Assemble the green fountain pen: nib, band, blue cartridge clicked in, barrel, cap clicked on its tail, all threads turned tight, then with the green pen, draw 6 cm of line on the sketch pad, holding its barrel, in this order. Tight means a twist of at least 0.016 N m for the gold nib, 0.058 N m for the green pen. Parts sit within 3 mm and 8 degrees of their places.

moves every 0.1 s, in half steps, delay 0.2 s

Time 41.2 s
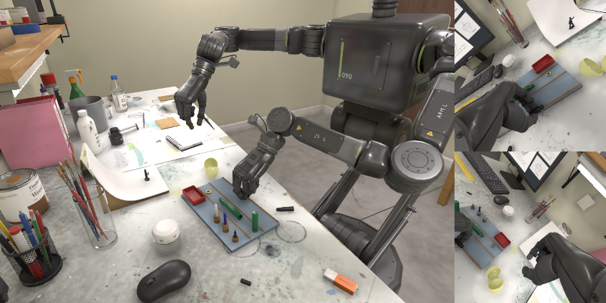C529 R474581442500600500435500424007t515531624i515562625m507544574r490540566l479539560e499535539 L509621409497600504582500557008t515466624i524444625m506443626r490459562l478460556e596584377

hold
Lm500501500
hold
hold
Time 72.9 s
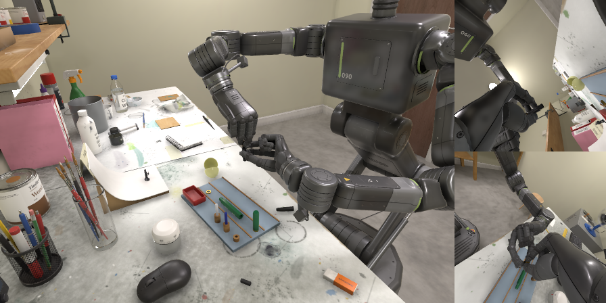C529 R508581410501600506559504419000t515539624i516555626m506544567r490541560l478540554e498534499 L510588409410498543457507410006t515465624i524444625m506443625r489457556l478458551e618595373

R503496501501592504500
R504498500501590502500e513430500
R503498501501590504500e511448485
R503498501501594504500e508482471 Le499500498
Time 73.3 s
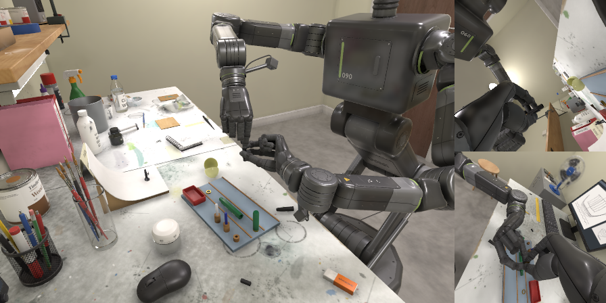C529 R508581410502600505500505400000t514539624i517555626m506544567r490541560l478540554e498523508 L510588409410498543457507410006t515465624i524444625m506443625r489457556l478458551e618595373

R502498499502602506500 Lt501486495i498508497m500508496
R502496499502608506500t504507498r500501499
R502496499502614506500
R502498499502614506500
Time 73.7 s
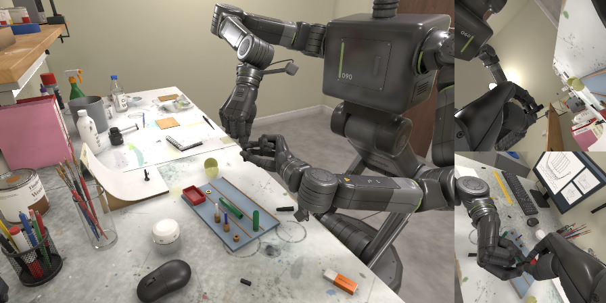C529 R508581410503600505442506419000t514539624i517555626m506544567r490541560l478540554e500517504 L510588409410498543457507410006t514465624i524444625m506443625r489457556l478458551e618595373

R502498499503614507500e539486400
R504498500505614507500
R503496503504616505500e551494402
R503498503504616505500
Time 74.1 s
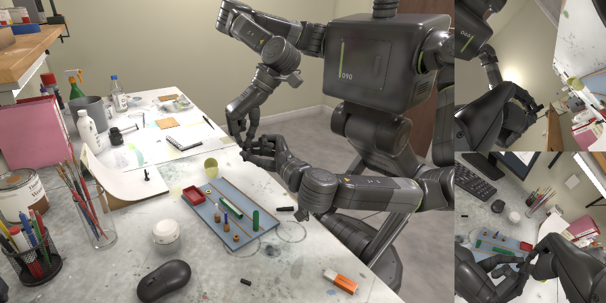C529 R508581409502600504402503479000t516539625i517555626m506544567r490542559l478540554e505514488 L510588409409498542457507410006t514465624i524444625m507444625r489457556l478458551e618595373

R503496501504612505500
R504496500503580503500
R503498503503540501500t501507498i501495498
Rt500503499i500498499
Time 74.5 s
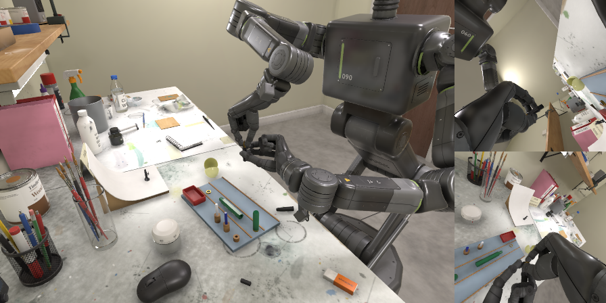C529 R508581409502600504413500549000t516539625i517555626m506544567r490542559l478540554e514515471 L510588409410498543457507410006t514465624i523444625m507444625r489457556l478458551e618595372

Rt500499500i500501500
hold
Rt500498500i500502500
Rt500498500
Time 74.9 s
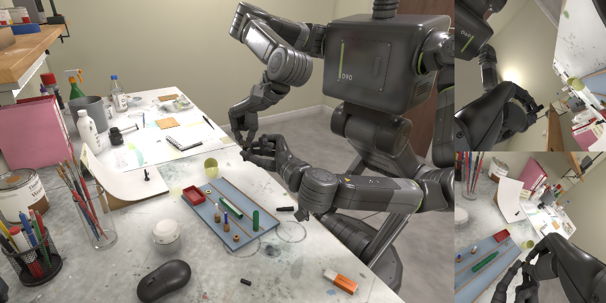C529 R509581410502600505418499558000t515537625i516556626m506544567r490542559l478540554e516517468 L510588409410498543457507410006t514465624i523444625m507444625r489457556l478458551e618595372

Rt500496500i499505500
Rt500496500i499505500m500499503r500498503l500499502
Rm500498504l501498503
Rm500498504r500498504
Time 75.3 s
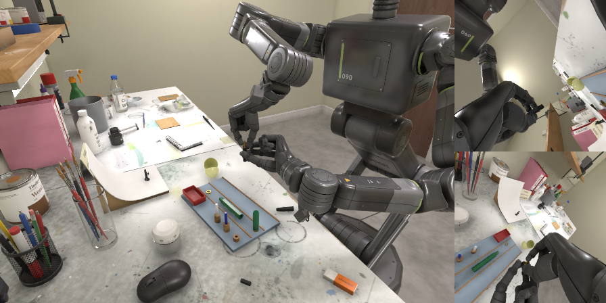C529 R509581409502600505418499558002t515534625i516559626m506544567r490542559l478540554e516517468 L510588409410498543457507410006t514465624i523444625m507444625r489457556l478458551e618595372

R501498502498498501500m500500503r500499503l501499502e503490501 Lt503485495
R501498502497468499500l500500502
R501496502499428496500m500501502r500500502
R500498504498398494500i500499500
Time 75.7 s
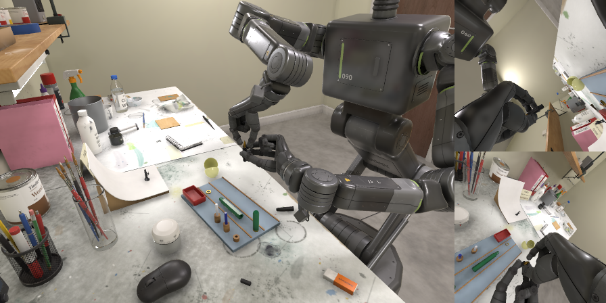C529 R509581409502600505417499556005t515532625i516562626m506542572r491540563l479538557e516516468 L510588409410498543457507410006t515465624i523444625m507444625r489457556l478458551e618595372

R500498504498388494500m500501502r500500502l500501501e457480585
R500498504496388495500r500501501
R499496503496388495500
R501498502498388494500e459514597
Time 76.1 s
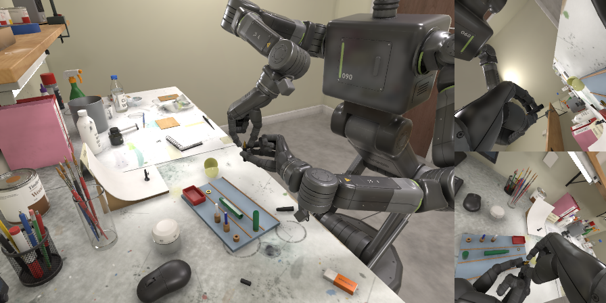C529 R509581409503600505400503495005t515532625i516561626m506543574r491540566l479539559e510512479 L510588409410498543457507410006t515465624i524444625m507444625r489457556l478458551e618595373

R499498503498388494500e465520594
R501498502498390494500
R499498503495394493500e477530571
R501500502495400493500
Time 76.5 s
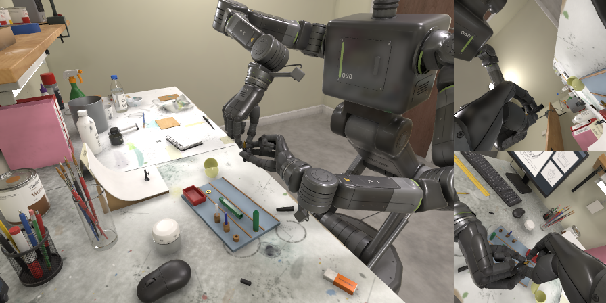C529 R509581410502600506429505429005t515532625i516561626m506544574r491540566l479539559e502513497 L510588409410498543457507410006t515465624i524444625m507444625r489457556l478458551e618595373

R498500501496406495500
R500498500498408494500
R500498500498410494500
R500498500498410494500
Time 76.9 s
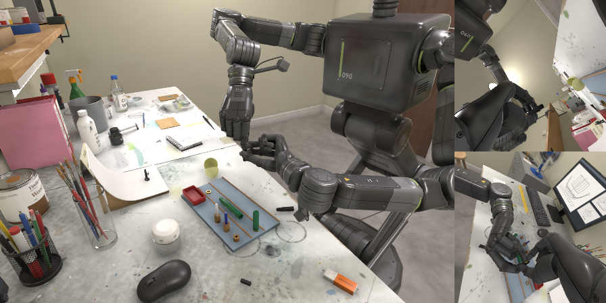C529 R509581410502600505487505401005t515532625i516561626m506544574r491540566l479539559e499520508 L510588409410498543457507410006t515465624i524444625m507444625r489457556l478458551e618594373

R500498500496404495500
R503498501496394495500
R504498500496390495500
R504498500496386495500
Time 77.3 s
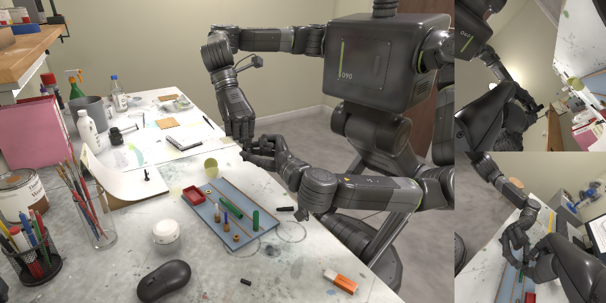C529 R508581410503600505546503411005t515532625i516561626m506544574r491540566l479539559e497531505 L510588409410498543457507410006t515465624i524444625m507444625r489457556l478458551e618594373

R504498499496386495500e536512386
R504498499498386494500
R503498501499412496500 Lt501485496i499507498
R503496503500452500500
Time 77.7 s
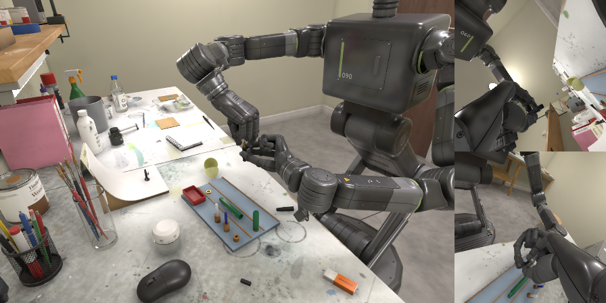C529 R508581409503600504594498465005t515532625i516561626m506544574r491540566l479539559e501538489 L510588409410498543457507410006t515465624i524444625m507444625r489457556l478458551e618594373

hold
hold
hold
hold
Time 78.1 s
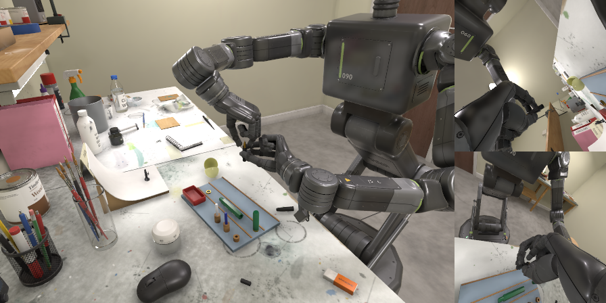C529 R509581409503600505600497495005t515532625i516561626m506544574r491540566l479539559e507537476 L510588409410498543457507410006t515465624i524444626m507444625r489457556l478458551e618595373

Rt500501500i500498500
Rt500506500i501494500
hold
R501498502t500506500i501493500
Rt499506499i500494499
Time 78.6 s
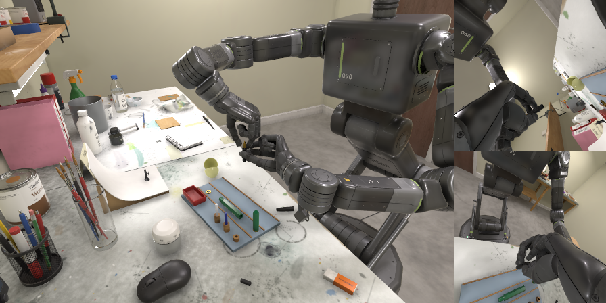C529 R508581409502600505600498494003t515534625i516559626m506544574r491540566l479539559e507537476 L510588409410498543457507410006t515465624i524444626m507444625r489457556l478458551e618595373

Rt500503499i500495498
Rt500503499i500495498m500500498r499500498l500500499
Rt501504498i501498498m500500497r499500497l500500498
Ri500499499m500500497
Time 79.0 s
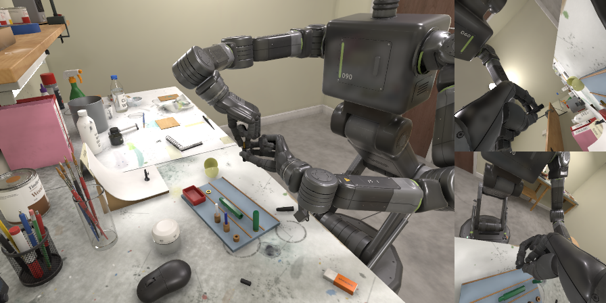C529 R508581409502600505600498494000t515537625i516553626m506544574r491540566l479539559e507537476 L510588409409498542457507410006t515465625i524444626m507444625r489457556l478458551e618595373

Rm500500498l501500498
hold
hold
R501498502501540502500e479500540
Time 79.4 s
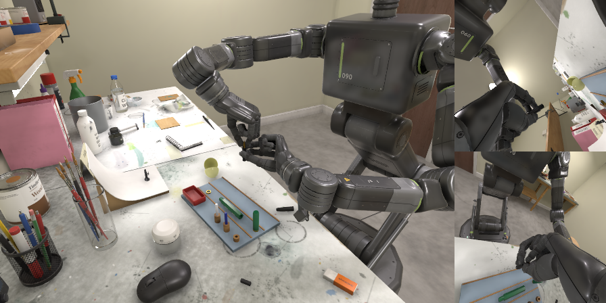C529 R508581409502600505600498494000t515538624i516555626m506544571r490540563l478539557e507537476 L510588409410498543457507410006t515465625i524444626m507444625r489457556l478458551e618595373

R501498502501582504500
R500498504502610506500e452498616
R500498506502612506500
R501498504500612506500e472476602 Lt501484494m499506497
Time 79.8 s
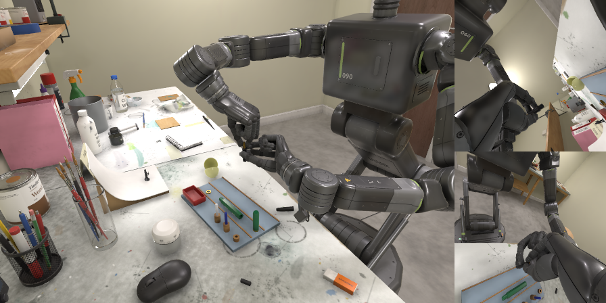C529 R508581409502600505596500471000t515538624i516555626m506544571r490540563l479539557e504537483 L510588409410498543457507410006t515465625i524444626m507444625r489457556l478458551e618594373

R501498502500612504500
R503496501500606504500e491446567
R503496501500598504500e501428542
R503496501500592504500
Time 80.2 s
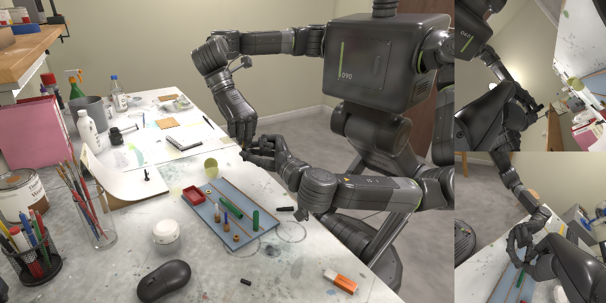C529 R508581410502600506552504415000t515538624i516555626m506544571r490540563l479539557e498533503 L510588410410498543457507410006t515465624i524444626m506444625r489457556l478458551e618594373

R503496501501592504500
R503498501501592504500e510458488
R503498501501598504500e506488472
R503498501502604506500
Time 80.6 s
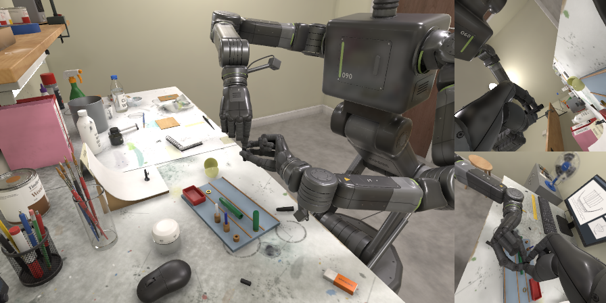C529 R508581410502600505493505400000t515538624i516555626m506544571r490540563l479539557e498520508 L510588409410498543457507410006t515464624i524444626m506443625r489457556l478458551e618594373

R502496499502608506500
R502496499502612506500
R502498499502614506500e532480404
R503498501502614506500
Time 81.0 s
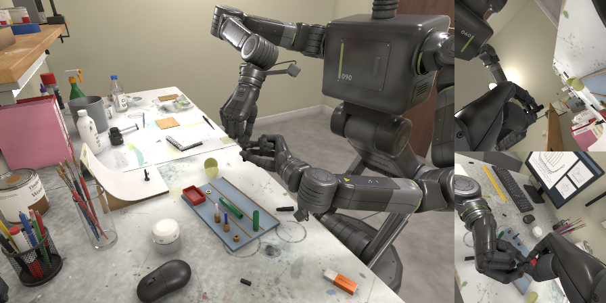C529 R508581410503600505434506425000t515538624i516555626m506544571r490540563l479539557e500517501 L510588409410498543457507410006t514464624i524444626m506442625r489457556l478458551e618595372

R504498500503612507500e542492401
R505500502504608505500e549494404
R503498501504576505500 Le498506505
R501496502501536502500t501503500m500500499r500501499 Lt502486496m499509497
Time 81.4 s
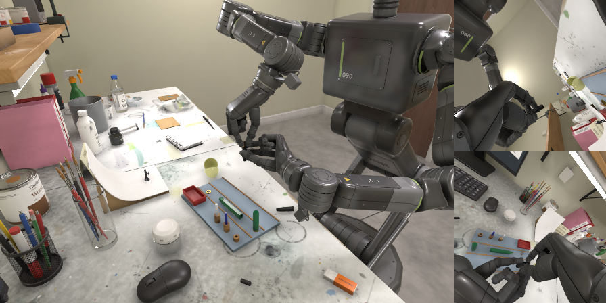C529 R508581410503600504401503489000t514538624i516555626m506544571r490540563l479539557e507515484 L510588409410498543457507410006t514464624i524444626m506442625r489457556l478458551e618594373

Rt500501500i500499500r500500499
R500496504t499499500i500501500m500500501r500500501
R501496504500500500500t499498500i500502500m500500501r500500501
Rt500497500i500502500
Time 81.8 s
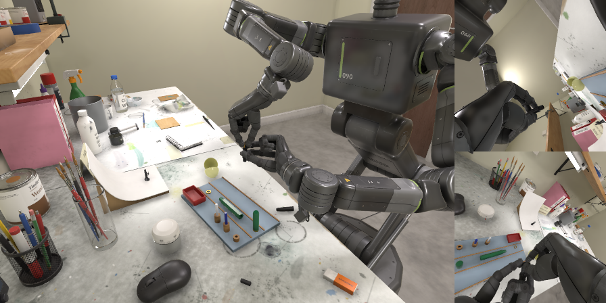C529 R509581409502600505403501523000t515539624i516555626m506544570r490541562l479539556e511514475 L510588409410498543457507410006t514464624i524444626m505442626r489457556l478458551e618595373

R503498501t500496500i500503500 Lt503488496i499506497m500507496
Rt500494500i499506500
Rt500493500i499509499m500500502r500500501l500500502
Ri499507499r500500502
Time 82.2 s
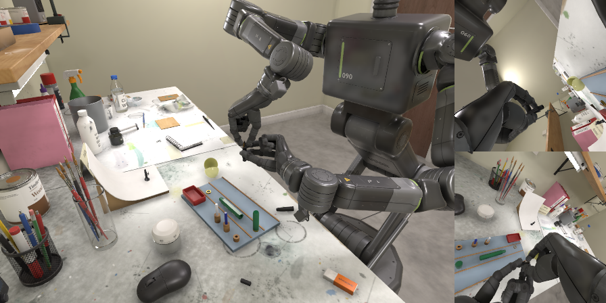C529 R509581409502600505403501523000t515536624i516558626m506544571r490540563l479539556e511514475 L510588409410498543457507410006t514464624i524444626m505443626r489457556l478458551e618595373

Ri499503500m500500502
Rm500500502r500500502l500500501
Rl500500501
hold
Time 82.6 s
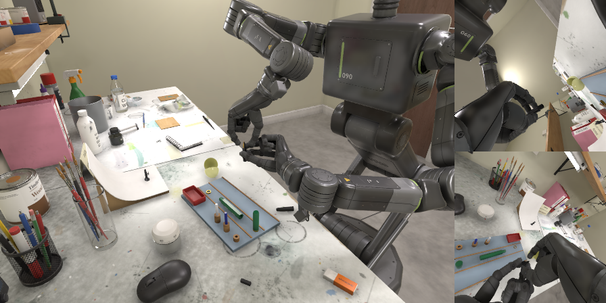C529 R509581409502600505403501523011t515529624i515565626m506544573r490540565l479539558e511514475 L510588409410498543457507410006t515465625i525444625m505443625r489457556l478458551e618595373

hold
R497498503497458497500 Lt501485495i498507498
R495496504492418495500 Lt501483493i498508497m500507497
R494494507489390493500e452496606 Li498509497
R496494506486388492500e457504608 Lm500508497
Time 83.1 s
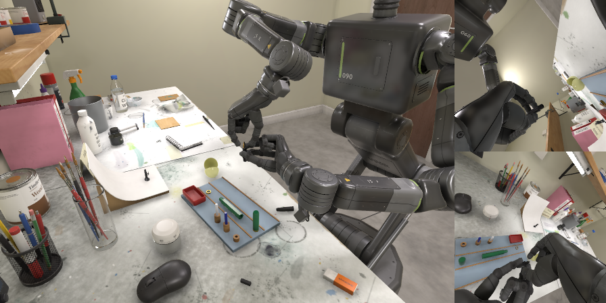C529 R508581409503600504400503508011t515529624i515565626m506544574r490540566l478539559e511514477 L510588409410498543457507410006t515465624i524443625m505443625r489457556l478458551e618595373

R496494506485394489500
R495496504482408481500
R493500505475432467500
R493502503471456451500
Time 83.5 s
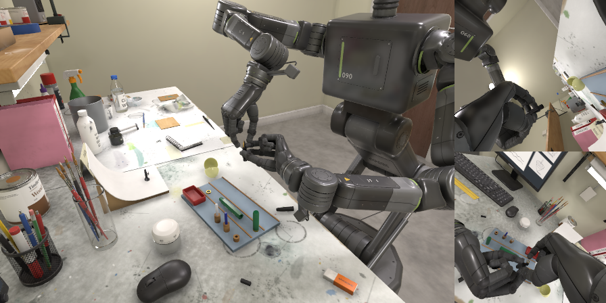C529 R508580410508600499419506442011t515529624i515565626m506544574r490540566l478539559e502514497 L510588409410498543457507410006t514464624i525444625m506443626r489457556l478458551e618595373

R491504504471472440500
R491504504472476438500
R490504502472478438500
R490506502470476439500
